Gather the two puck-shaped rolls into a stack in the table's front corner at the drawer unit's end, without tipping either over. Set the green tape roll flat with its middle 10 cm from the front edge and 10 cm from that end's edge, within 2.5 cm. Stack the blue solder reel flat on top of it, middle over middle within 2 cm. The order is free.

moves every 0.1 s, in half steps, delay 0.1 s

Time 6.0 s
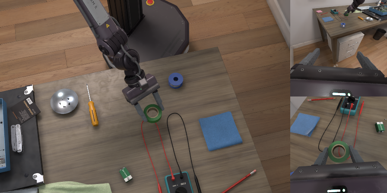C563 R502784380539575446419499441059e436673445 L564752534475547415405503530110e570688662

R573498579501496498500
R573498579
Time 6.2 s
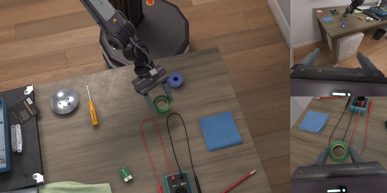C563 R510784389540575447420500440059e436674445 L564752534475547415405504530110e570688662

R573498579500496500500
R572498580500494500500e524522495
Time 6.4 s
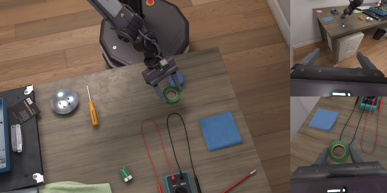C563 R518784397541575447421500439059e438676445 L564752534475547415405504530110e570688662

R572500580
R573500579500496500500
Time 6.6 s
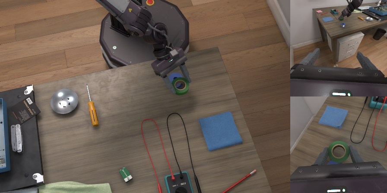C563 R527784406542575448422500438059e441679445 L564752534475547415405504530110e570688662

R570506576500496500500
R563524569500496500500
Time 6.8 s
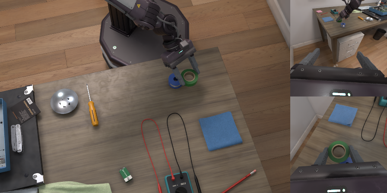C563 R535785415542575449423500436059e444683445 L564752534475547415405504530110e570688662

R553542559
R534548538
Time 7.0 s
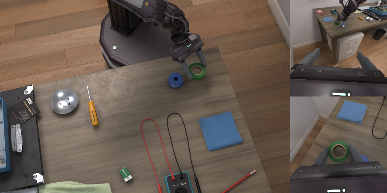C563 R541790421543575449423500436059e449690446 L564752534475547415405504530110e570688662

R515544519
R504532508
